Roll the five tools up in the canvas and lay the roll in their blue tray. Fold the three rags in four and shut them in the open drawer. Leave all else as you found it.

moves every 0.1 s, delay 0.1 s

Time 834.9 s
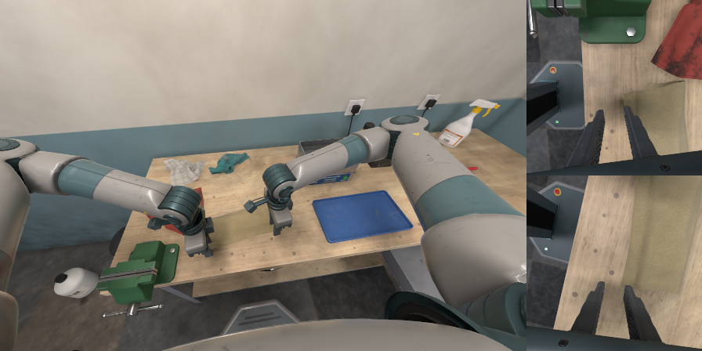C549 R511655323500600500473500596033e590572346 L454655305500600500472500596032e373564312 E492548

hold
hold
R497497501500499500507 L497495509500500500503
R493495503500499500513 L492489520500501500505
R489493507 L487483532500502500500
R486493508500499500505 L483481539
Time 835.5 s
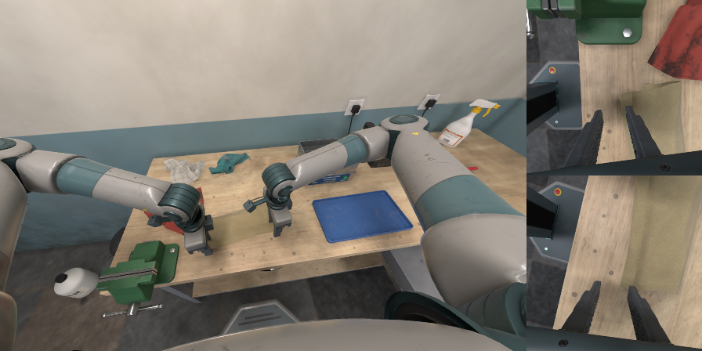C549 R510654324500600500472500596046e589572346 L453654308500600499472501596037e372563311 E492548

R484492510 L481480544500503500500e487475491
R483492510500499500506 L480481547500503500503e489476491
R481493511 L480484547
R480496511500500500505 L480489547501502500500
R476499511500500500500 L478494546501503500500
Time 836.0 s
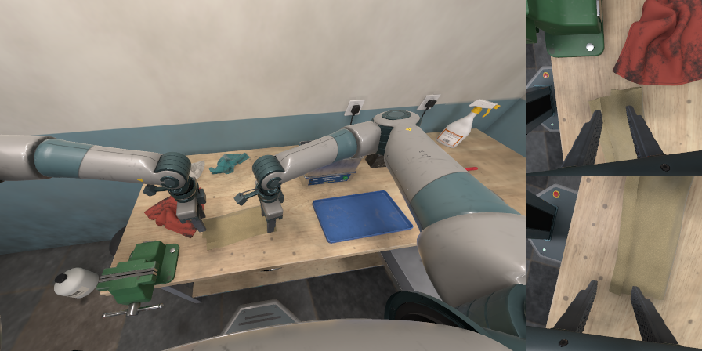C549 R504652327501600500471500596057e584569348 L447647324500600499475501597040e367554307 E492548

R473501512500500500505 L476496547501503500503
R468503513 L474498549501503500500
R465505514501500500506 L473499551501503500500
R462506514 L472499551501504500500e503499503
R461507514501500501505 L472499549501504501503
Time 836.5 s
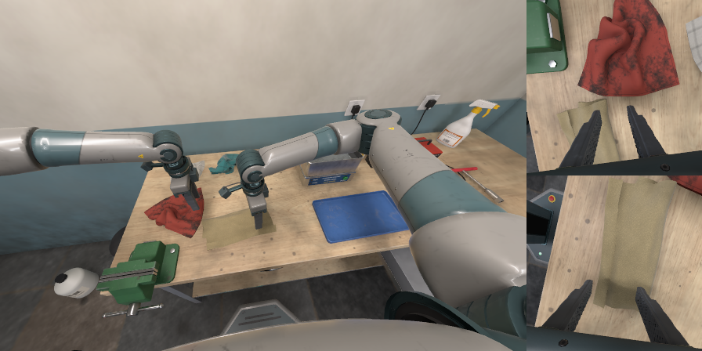C549 R492652333501600499471501596073e573570350 L436645346501600499480501598043e366553305 E492548

R463506512 L474499546501503501500
R466506511500500501505 L477499541501503501500
R472505509 L481499535
R478504508 L484498527501502500500
R486502504 L490499516
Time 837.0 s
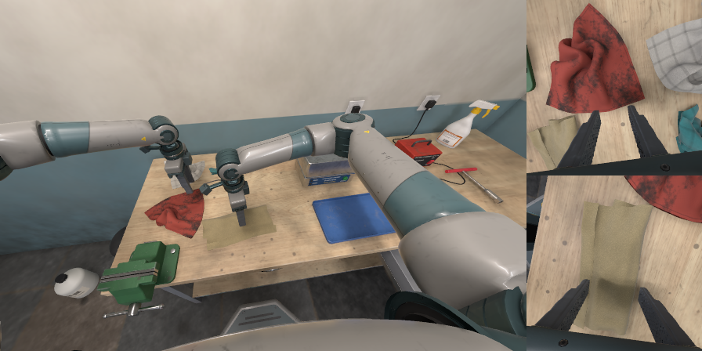C549 R477656339501600499471501596083e559573350 L425646365500600499484501599046e368554307 E492548

hold
hold
hold
hold
hold
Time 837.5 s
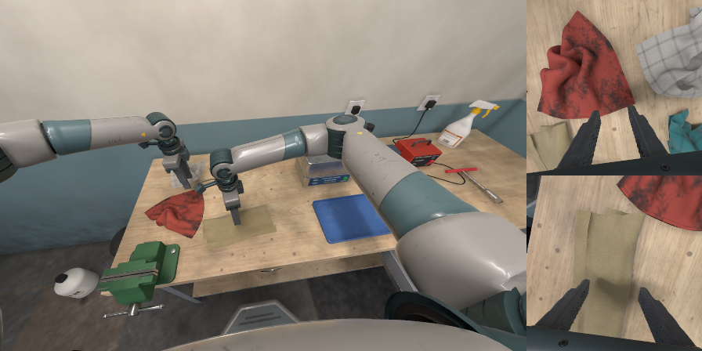C549 R473657340501600499471501596083e555574350 L422646370501600500485500599046e369554308 E492548

hold
R501505499
R501512499
R502519499
R502522499
R502521499
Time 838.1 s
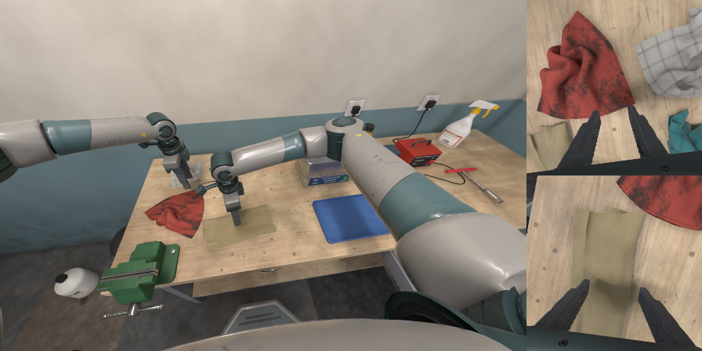C549 R473659340501600500471501596083e555576349 L422646370500600500485500599046e369554308 E492548

R501517499
R501511499
hold
hold
R501499499
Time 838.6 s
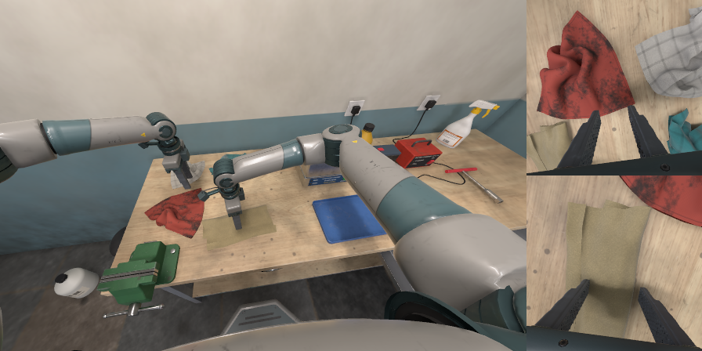C549 R473667340501600499471501596083e555580348 L422646370500600500485500599046e369554308 E492548

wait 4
R501500499
R501502499
R501504499
R501505499
R501505499
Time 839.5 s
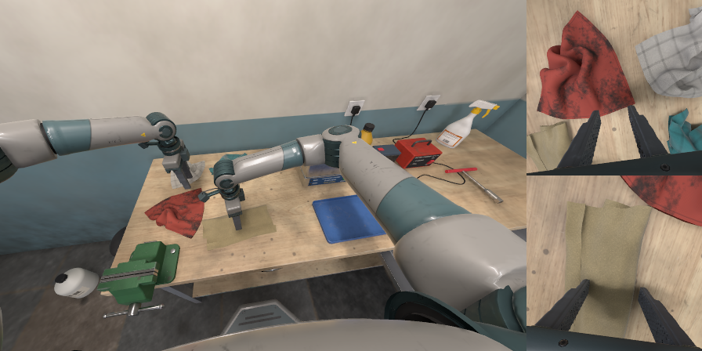C549 R473668340501600500471501596083e555581348 L422646370500600500485500599046e369554308 E492548

R501505499
R501506499
R501506499
R502506499
R502507499
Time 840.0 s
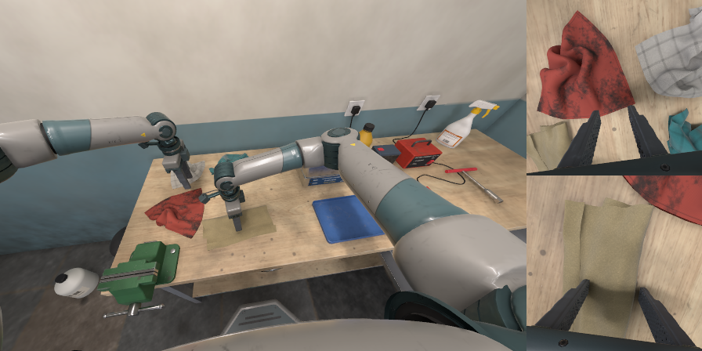C549 R473670340501600499471501596083e555583348 L422646370500600500485500599046e369554308 E492548

R501499500
hold
hold
R501498499
hold
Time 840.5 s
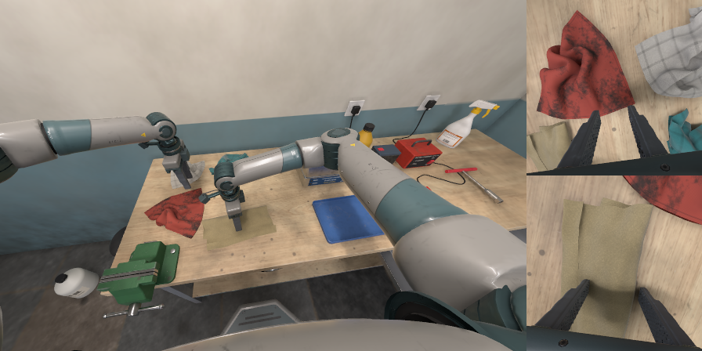C549 R473670340501600499471501596083e555583348 L422646370501600500485500599046e369554308 E492548

hold
hold
R502498499501500500503
hold
R503497498
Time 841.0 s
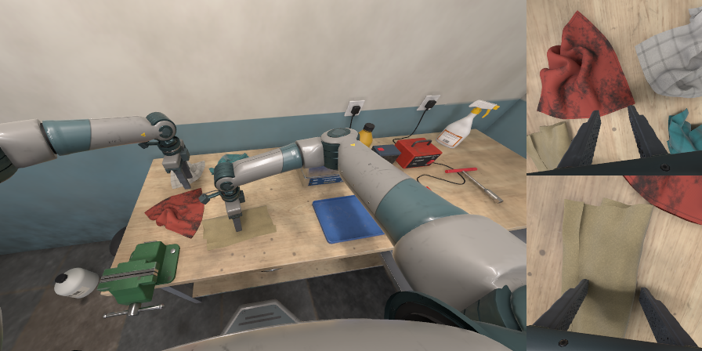C549 R473670340501600500471500596086e555583348 L422646370500600500485500599046e369554308 E492548

R502497498501499501500
hold
R502499498500500501503
R502500498500500500500
hold
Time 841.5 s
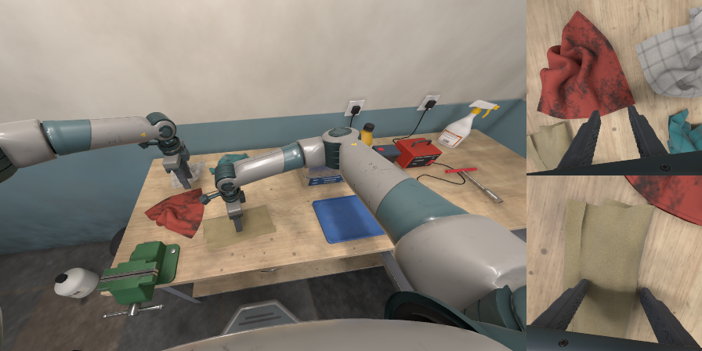C549 R473670340500600501470499595089e555582348 L422646370500600500485500599046e369554308 E492548

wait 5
R502499499
hold
hold
hold
R501501499
R501502499
R501503499
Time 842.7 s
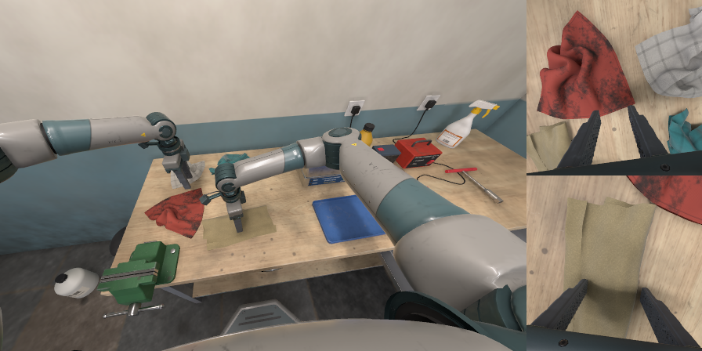C549 R473670339500600501470499595089e555583348 L422646370500600500485500599046e369554308 E492548

R501504499
R501504499
R501504499
R501503499
hold
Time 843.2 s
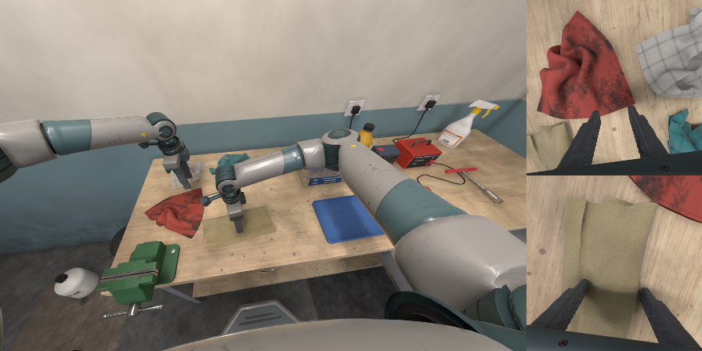C549 R473672339500600501470499595089e555584348 L422646370500600500485500599046e369554308 E492548

hold
hold
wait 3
R501500499500500500496
R502500498500500500491
R502500497
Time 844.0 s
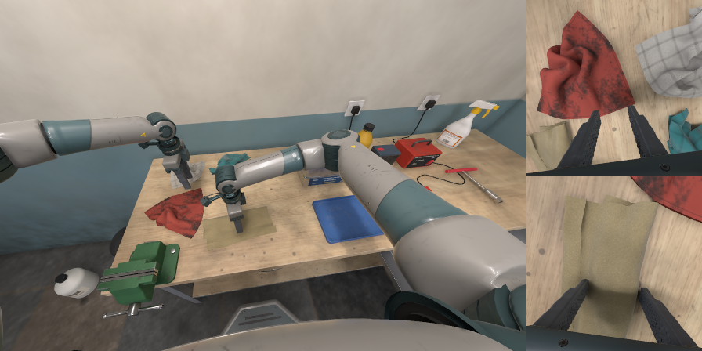C549 R473672339500600500470500595080e555584348 L422646370500600500485500599046e369554308 E492548

R502500497501500500495
R502500497
R502500497501500501492
R502499496
R502500496500500501497
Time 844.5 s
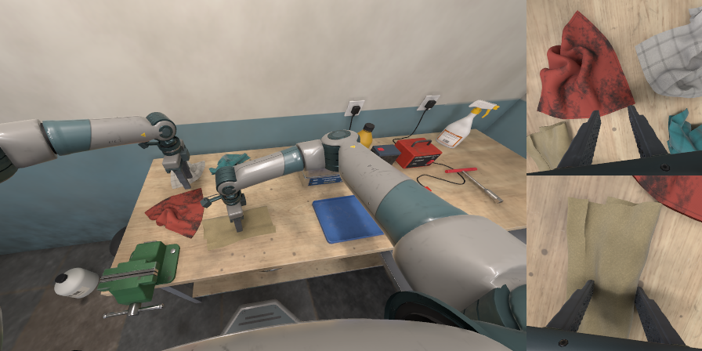C549 R474672338500600500470500595067e555584348 L422646370500600500485500599046e369554308 E492548

R502500497500500500500
R501500497
R501499497500500500496
hold
hold
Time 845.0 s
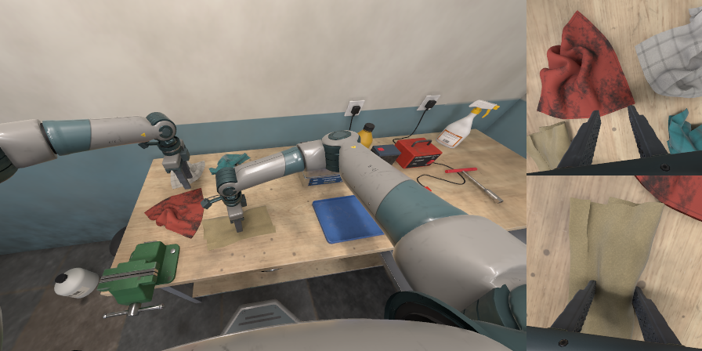C549 R474672337500600500470500596061e556584347 L422646370500600500485500599046e369554308 E492548

R501499499500500500497
hold
hold
hold
R501499498500500500497
R502499498500500500497
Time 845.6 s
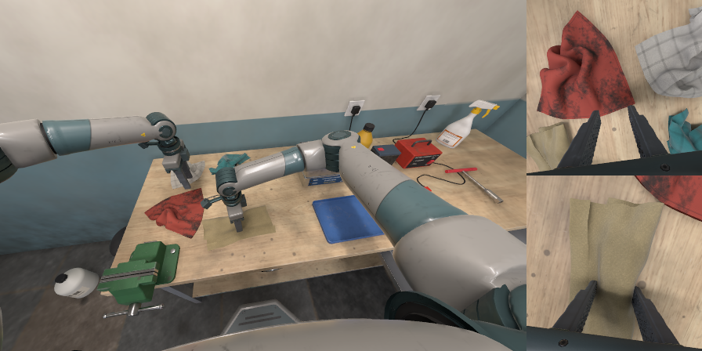C549 R474672337500600500470500596058e556585347 L422646370500600500485500599046e369554308 E492548

hold
hold
R501499499501500500496
hold
hold
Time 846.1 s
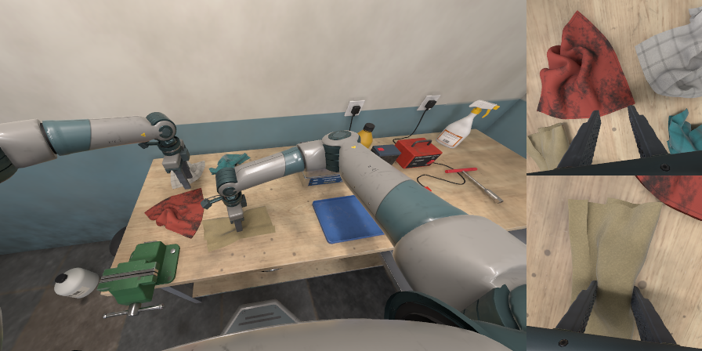C549 R474672337500600500471500596054e556585347 L422646370501600500485500599046e369554308 E492548

hold
R501499499500500500493
hold
hold
R501499499500500501490
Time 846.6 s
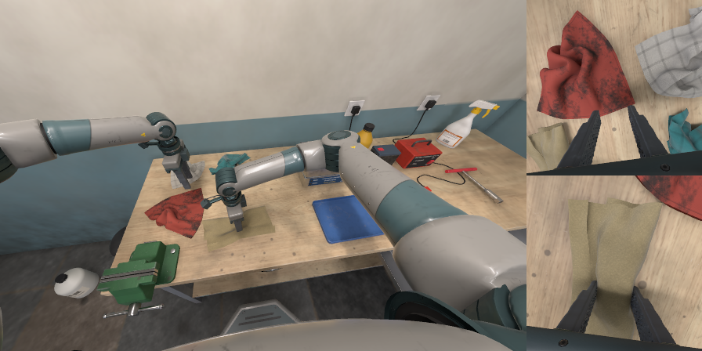C549 R474672337501600500471500596053e556585347 L422646370500600500485500599046e369554308 E492548

hold
hold
hold
hold
hold
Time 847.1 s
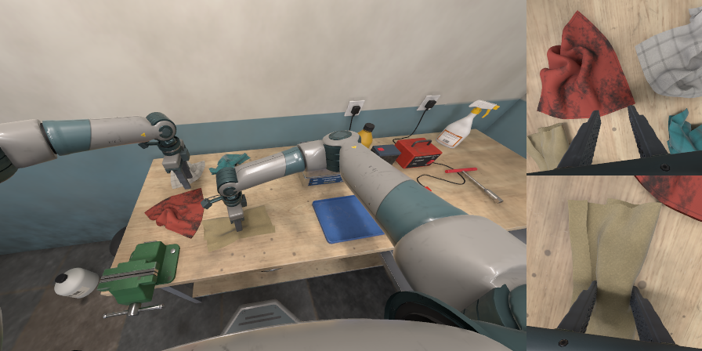C549 R474672337500600500471499596052e556585347 L422646370500600500485500599046e369554308 E492548

hold
hold
hold
hold
hold
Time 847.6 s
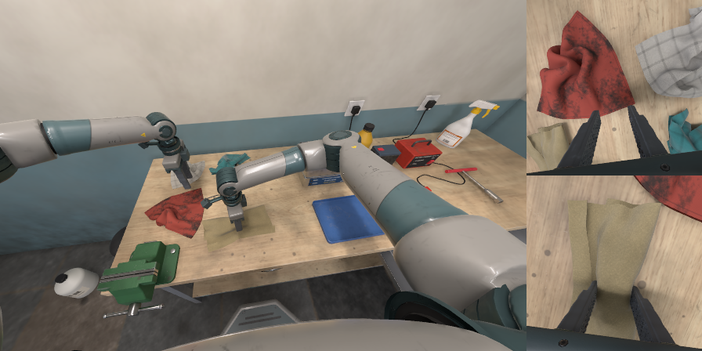C549 R474672337500600500471500596052e556585347 L422646370500600500485500599046e369554308 E492548

hold
hold
hold
hold
hold
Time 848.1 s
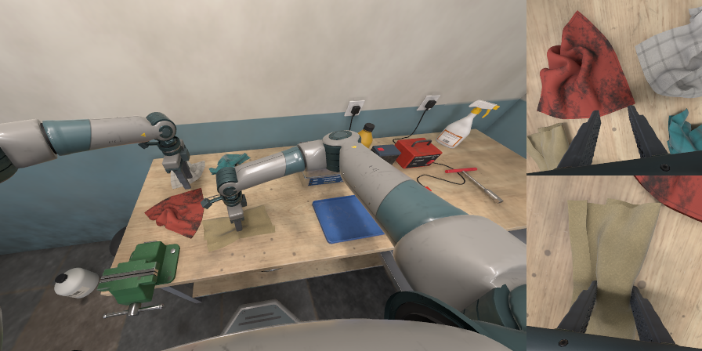C549 R474672337500600500471500596052e556585347 L422646370500600500485500599046e369554308 E492548

hold
hold
R501498499
R501495499
R501492499
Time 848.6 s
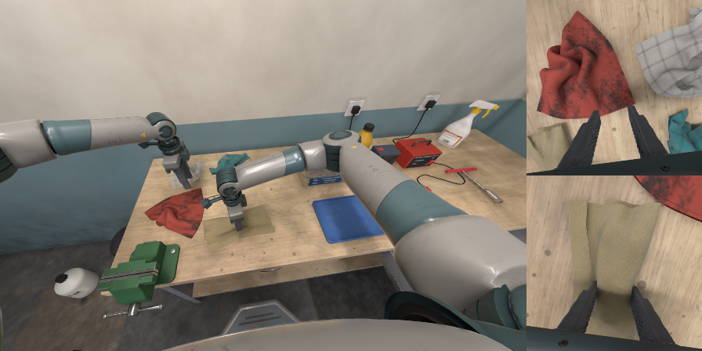C549 R474672337500600500471500596052e556584347 L422646370500600500485500599046e369554308 E492548

R501489499
R501487499
R501488499501500500490
R501494499500500500490
R501496499500500500490
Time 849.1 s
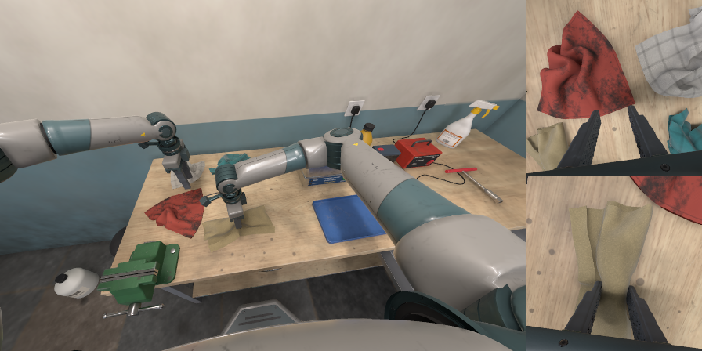C549 R474668337500600501471499596035e556583348 L422646370500600500485500599046e369554308 E492548

R501499498500500500490
R501500498500500500490
R501501498500500500490
R501500498499500500490
R502500498500500500490
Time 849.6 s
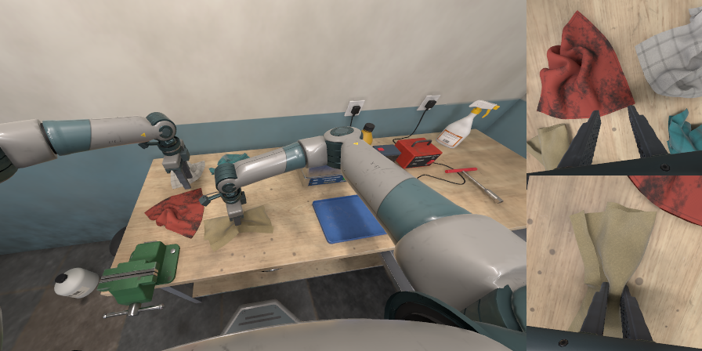C549 R474668337500600501470499596019e556582348 L422646370501600500485500599046e369554308 E492548

R502500498500500500491
R502501498500500500491
hold
R501501500500500500490
R501500501499500499491
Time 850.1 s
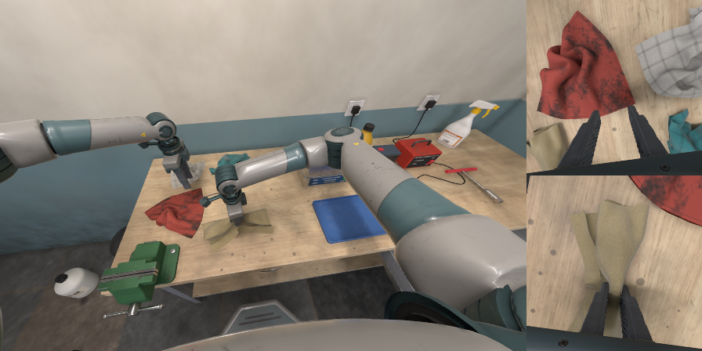C549 R474668337499600502471498596019e557582348 L422646370501600500485500599046e369554308 E492548

R501499499499500499491
R501499499499500500491
R501499499500500500500
hold
hold
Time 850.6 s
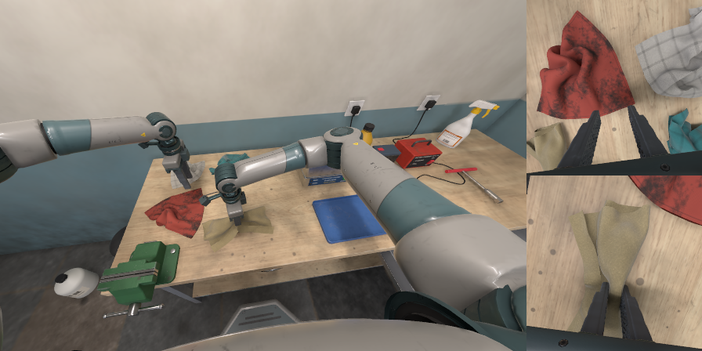C549 R474668337500600500471500596019e556582348 L422646370501600500485500599046e369554308 E492548

hold
hold
hold
hold
hold
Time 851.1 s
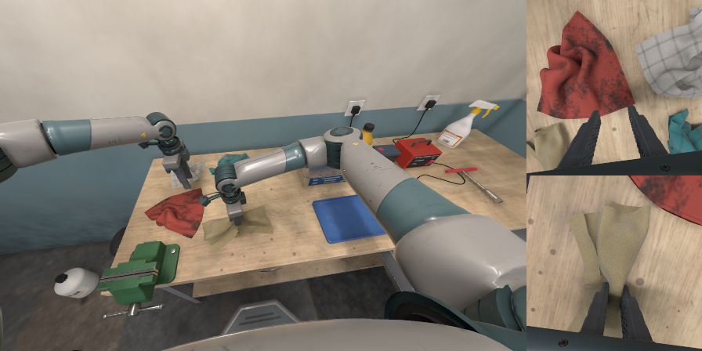C549 R474668337500600501471500596019e556582348 L422646370500600500485500599046e369554308 E492548

hold
hold
hold
hold
hold
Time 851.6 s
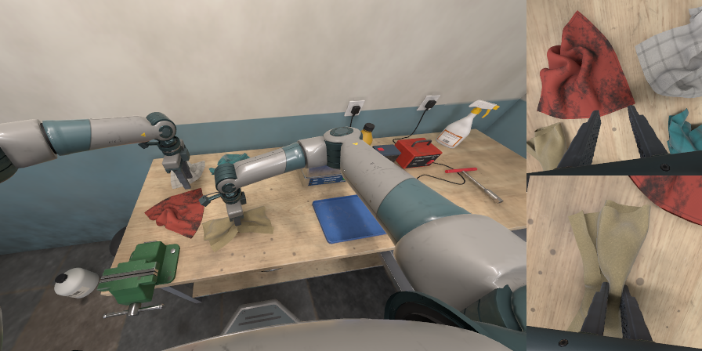C549 R474668337500600501470500596019e556582348 L422646370500600500485500599046e369554308 E492548

hold
hold
hold
hold
hold
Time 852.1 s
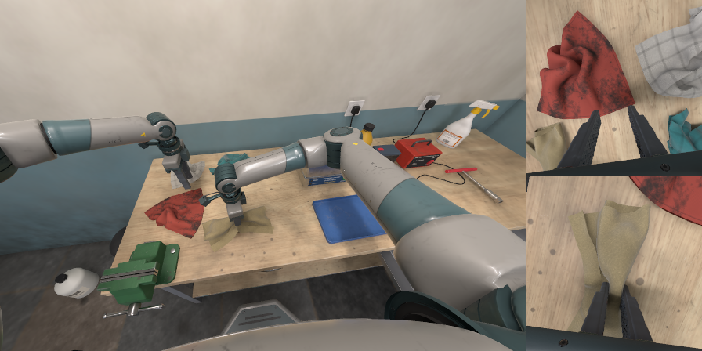C549 R474668337500600501471499596019e556582348 L422646370500600500485500599046e369554308 E492548

hold
hold
hold
hold
hold
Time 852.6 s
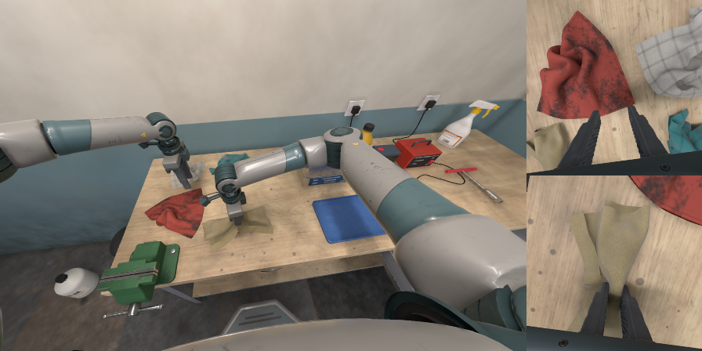C549 R474668337500600501471499596019e556582348 L422646370500600500485500599046e369554308 E492548

hold
hold
hold
hold
hold
hold
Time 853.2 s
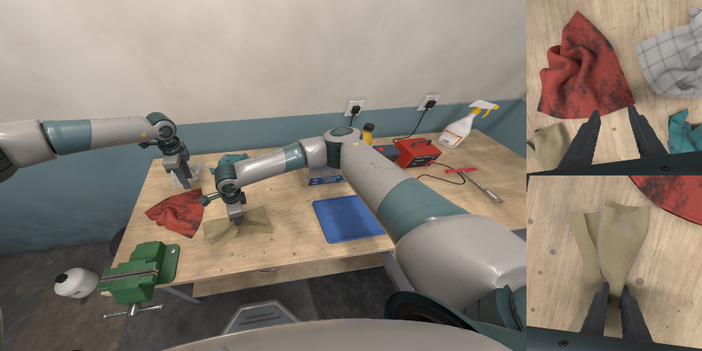C549 R474668337500600501470499596019e556582348 L422646370500600500485500599046e369554308 E492548

hold
hold
hold
hold
hold
hold
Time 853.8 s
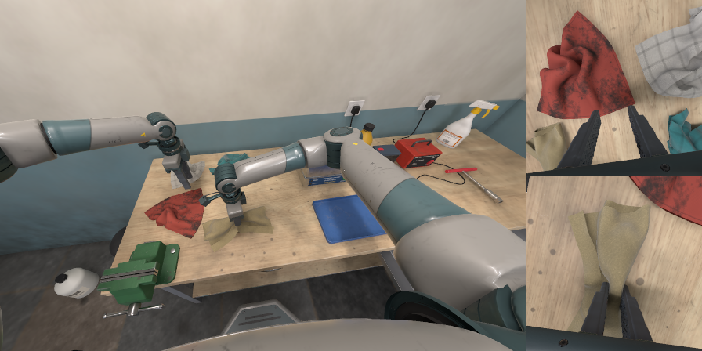C549 R474668337500600501470499596019e556582348 L422646370500600500485500599046e369554308 E492548

hold
hold
hold
hold
hold
